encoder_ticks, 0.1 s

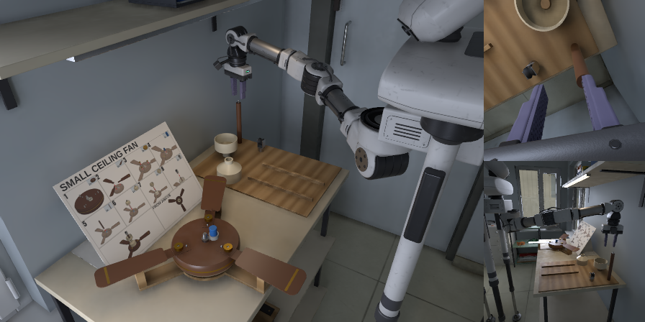R joints 44 103 -89 38 -83 101 -80, 864 -290 1049, 0 0 -100, 96 -27 0, 39. Torso joints 639. Base. Camera 102 836 1624, 46 -69 -55, -84 -54 -2
2552,3219,1039,2480,1100,3195,1137,39,639,0,0,2048

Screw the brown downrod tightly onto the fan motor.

2507,3205,1026,2373,1087,3186,1066,39,638,0,0,2048
